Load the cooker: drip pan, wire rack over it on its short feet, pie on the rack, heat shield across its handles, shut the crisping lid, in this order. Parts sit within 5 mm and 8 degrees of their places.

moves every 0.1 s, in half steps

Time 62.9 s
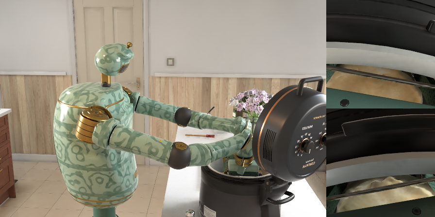C513 R578658583501599512400500508110e515604539 L582658615499599488600500492110e524604665

R500482498 L498482502
R499464496 L499464504
R499452494 L499454506
R497448492 L497450507
R499434492 L499432508
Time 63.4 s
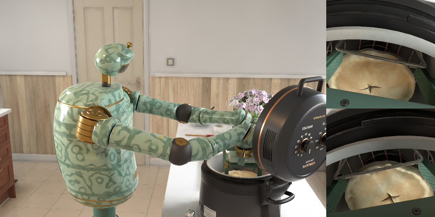C513 R578647581501599513400500508110e515600537 L582648617499599488600500492110e525600667

R499420492 L500420510
R498412490 L500414512
R496418490 L500418510
R497432492 L499430508
R499450494 L499450504
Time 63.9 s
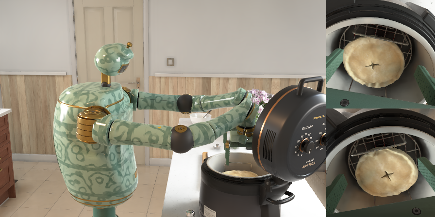C513 R578627579501599512400500508110e517588535 L582628619499599488600500492110e527589669

R499472496 L498474502
L498492502
hold
hold
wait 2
R491494479498502488460 L500496526508506497460
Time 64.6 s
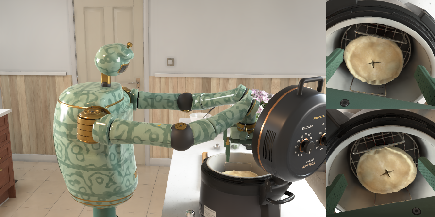C513 R578624578501599512400500508110e517586535 L582625620499599488600500492110e527587669

R483490458496502476460 L503492556515514492460
R474486441495500470460 L504488576520518487460
R472482438495500468460 L503488585522520486500
R471482436495502466468 L504492588522520486500
R471482436493502467500 L506498588522520486500
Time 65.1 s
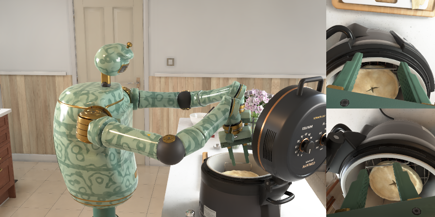C513 R572621564528596508404528508038e507591511 L584623639510599505597492475055e526587683

R469482436493502467500 L506506588524520486500
R469482436495502466500 L506512588524520486500
R471480434495502466500 L506518588524520486500
R471480434493502467500 L506524588522520486500
R471480434493502467500 L506526586522520486500
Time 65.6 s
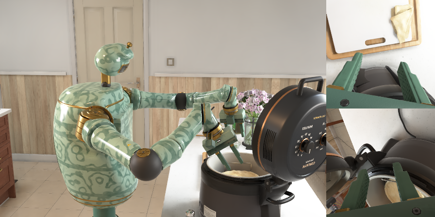C513 R564616546557582501418557508038e489594492 L586627663526594522588487455055e522593700

R469480436494502464500 L506526588524522486500
R469480436495502466500 L506526586524522486500
R470480440493500469500 L506526586522520486500
R476482453494500475500 L507526584522520484500
R482486466497500480500 L508530586524520484500
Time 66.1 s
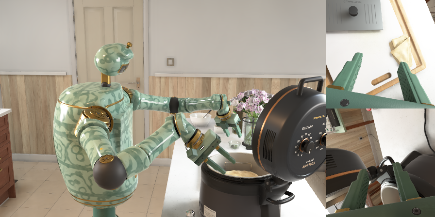C513 R556611530579561497439579504038e466594479 L588634687543583534575488435055e512602716

R491494481498500490500 L508538586524520486500
L507544584522520486500
L507550582522520484500
L506554578522520484500
L504556576520520487500
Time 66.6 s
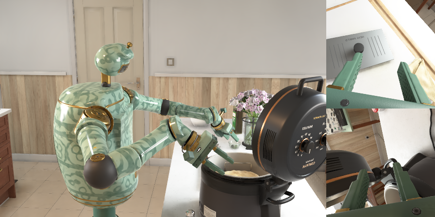C513 R555610528582558496443582504038e461593478 L590647710561568541560494420055e498607730

L503554570518518487500
L503544556515514490500
L502532538511510492500
L501518520
hold
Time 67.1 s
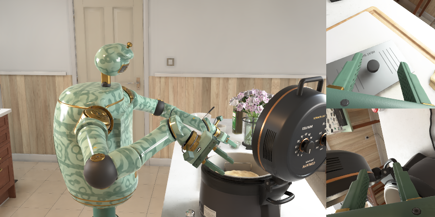C513 R555610528582558496443582504038e461593478 L591657723571558541550501413055e491608735

L500498500500500500500
hold
hold
L507528507
L514558512
L519572515
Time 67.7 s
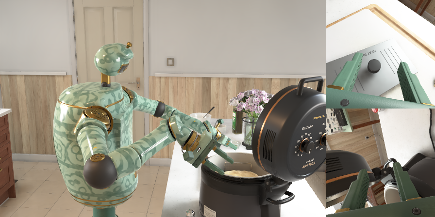C513 R555610528582558496443582504038e461593478 L593663725571558541550501413055e492611733

L519572515e516524475
L516556514e517518477
L514540512e513514482
L512532510
L514528510
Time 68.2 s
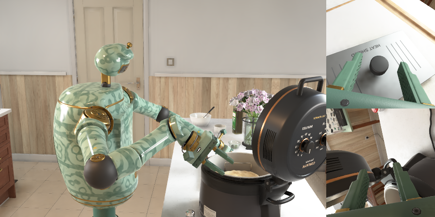C513 R555610528582558496442582504038e462593478 L598677728571558541550501413055e496616727

R500498500 L516526510
L515524508
L509514505
hold
hold
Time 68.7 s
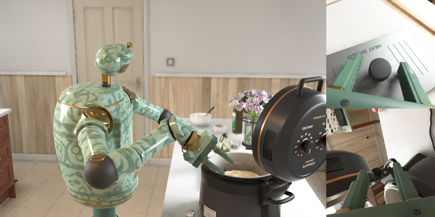C513 R555610528582558496443582504038e462593478 L601682730571558541550501413055e499618723

L498502500500500500460
L498502500500500500460
L498502500500500500460
L498502500498500500490
L498502500498500500490
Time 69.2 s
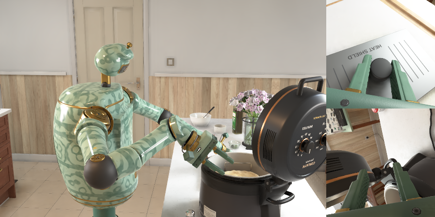C513 R555610528582558496443582504038e462593478 L601682730571557541550501413029e499618723

L498502500500500500490
hold
hold
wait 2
L498482500
L498460500
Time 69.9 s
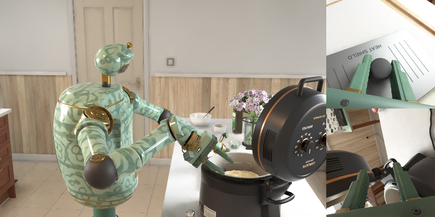C513 R555610528582558496442582504038e462593478 L600681730571557541550501413029e498618723

L500432502
L499416496
L498404486500502500500
L496400472500506500500
L497402454500512498500
